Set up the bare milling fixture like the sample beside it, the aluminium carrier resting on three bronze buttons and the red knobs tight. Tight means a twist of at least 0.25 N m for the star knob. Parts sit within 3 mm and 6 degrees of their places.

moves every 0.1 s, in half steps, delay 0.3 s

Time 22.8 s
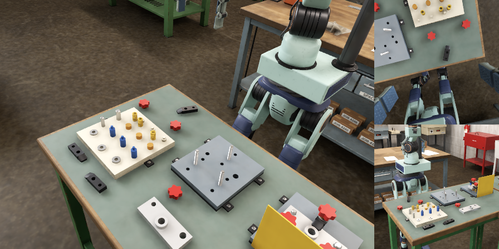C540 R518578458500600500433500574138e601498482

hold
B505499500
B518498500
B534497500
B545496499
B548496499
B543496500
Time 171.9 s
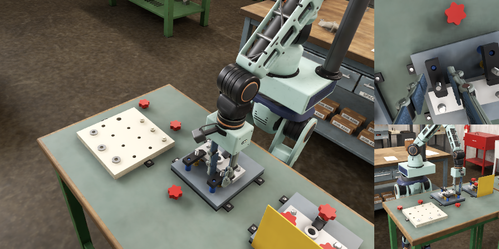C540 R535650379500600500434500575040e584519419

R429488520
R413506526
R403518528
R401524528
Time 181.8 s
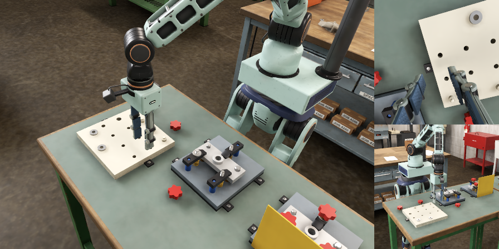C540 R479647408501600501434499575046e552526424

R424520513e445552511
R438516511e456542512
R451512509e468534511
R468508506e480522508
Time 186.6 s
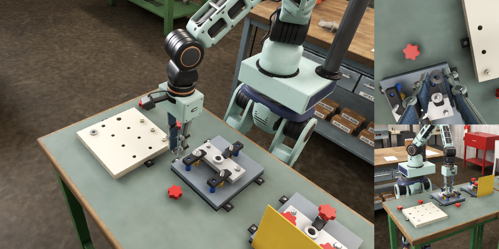C540 R509639392500600501434499575024e572517424

R572504473e539494502
R553516480e524500496
R533526488e512506490
R516526495498500499500e504508488
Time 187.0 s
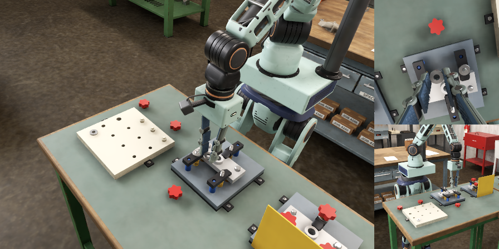C540 R529636385500600501434499575024e584512427

R504518497
R500508500
hold
R500500500
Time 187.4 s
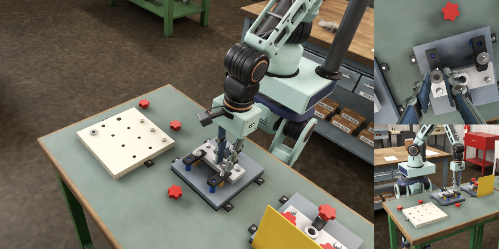C540 R537641381500600501434499575024e587514425

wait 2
R500506500
R500514500
R500518500
R500516500
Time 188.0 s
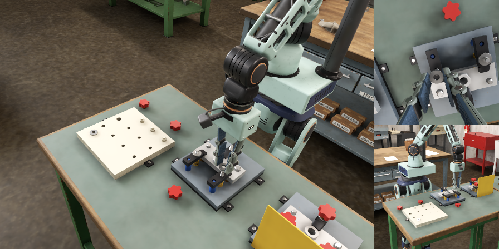C540 R537642381500600500434500575024e587514424

R500512500
R500510500
hold
hold
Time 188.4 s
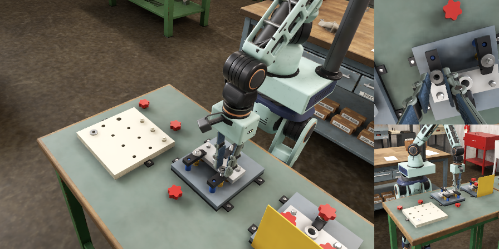C540 R537646381500600501434500575024e586515423

hold
R500506500
R500512500
R500514500
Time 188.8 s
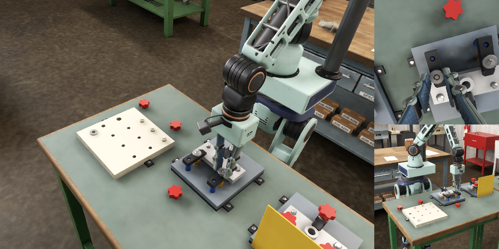C540 R537647381500600500434500575024e586516422

R500512500
hold
R500502500
hold
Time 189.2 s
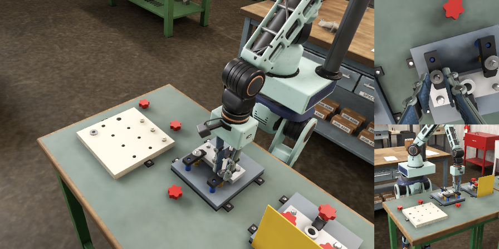C540 R537649381500600500434500575024e585517421

hold
R500502500500498500517
hold
R500502500500500500500
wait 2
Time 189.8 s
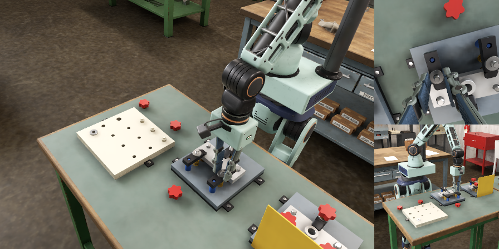C540 R537649381500600501433500575029e585517421

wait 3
R500490500
R497478501500500500504
R487464507
R473456513
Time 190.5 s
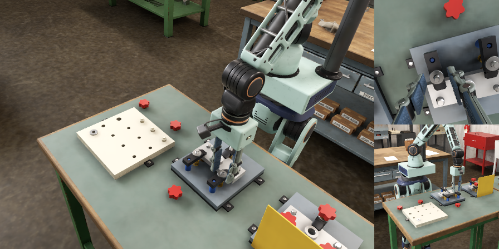C540 R537649381500600501434500575042e585517421

R447462525
R426478537
R410496545
R408510545
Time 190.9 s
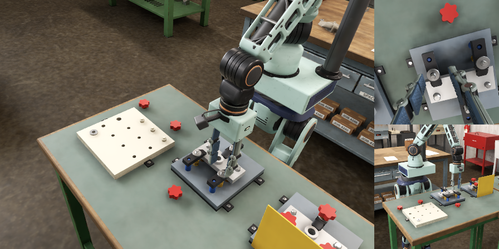C540 R534642383500600500434500575046e585514425

R405516546e446522486
R405518546
R408518545
R407518547
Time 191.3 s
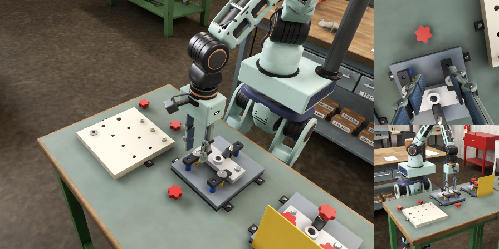C540 R517641392500600500434500575046e575515426

R405518546
R406518545
R405518546
R405518546
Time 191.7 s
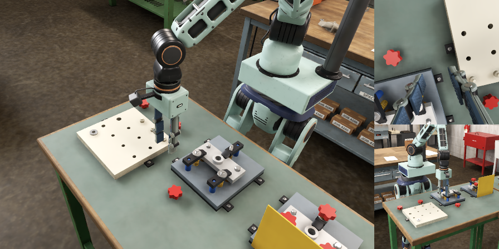C540 R496645402501600501433500575046e561520424

R408518545e436544506
R407518547
R407518547
R410518545
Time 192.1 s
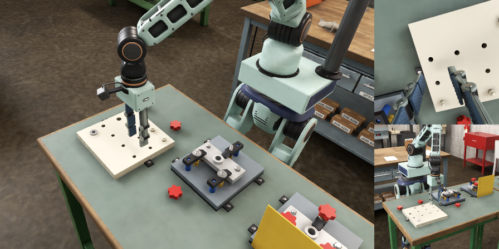C540 R475649412501600501433500575046e546528426

R417516541
R428514536
R441512528
R455508522
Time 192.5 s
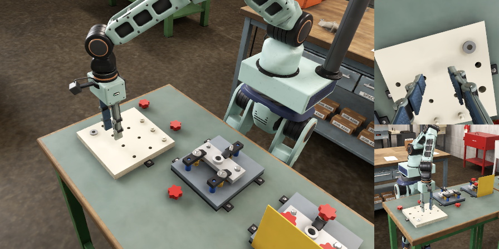C540 R455653422501600501434500575046e531540430

R470504514
R482504509
R492502503
hold
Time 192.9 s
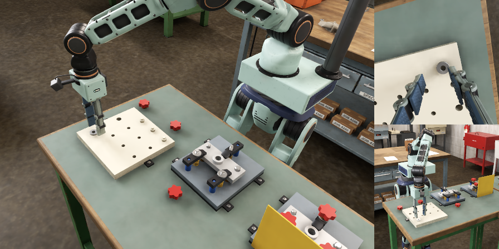C540 R442655429501600500433500575046e521549435

R500500500
hold
hold
R500506500503502499500
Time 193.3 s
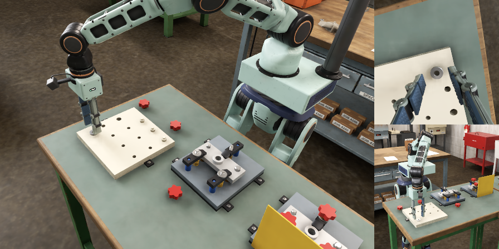C540 R439656430500600500434500575046e520551436

R500512500
R501518498
R501520498
R500518500
R499512502
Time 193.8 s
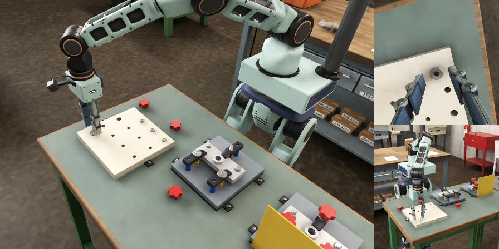C540 R439658430501600502434499575046e519552436

R500506500
hold
hold
R500500500500500500460
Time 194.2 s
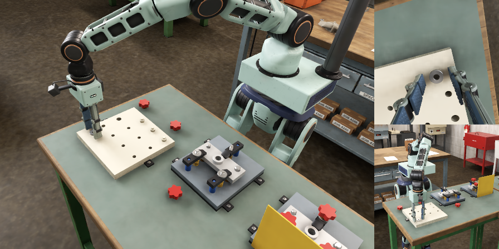C540 R439661430501600502434499575046e519554436

R500500500500500500460
R500500500500500500460
R500500500500500500462
hold
hold
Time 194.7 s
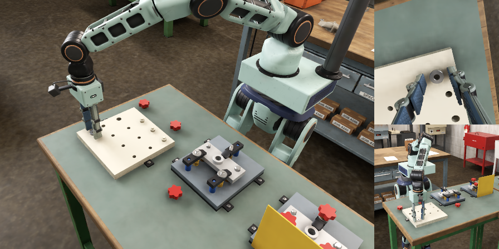C540 R439661430501600501434499575038e519554435

hold
hold
R500490500
R503478499
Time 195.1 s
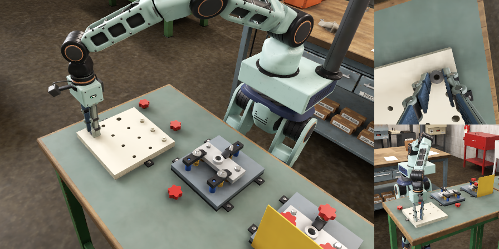C540 R439661430501600501434499575025e519554435

R518462496
R538452492e537450485
R564454488e555436476
R589466480
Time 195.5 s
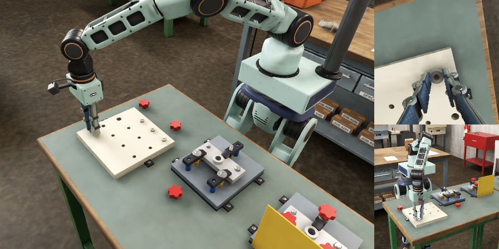C540 R440659430501600501434499575025e519552436

R598476478
R603480478
R606482477
R603484478
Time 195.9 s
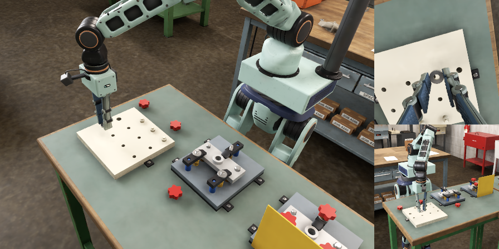C540 R453650427500600501434499575025e531538432

R606484477
R603482478
R603482478e573458506
R604484476e575460511
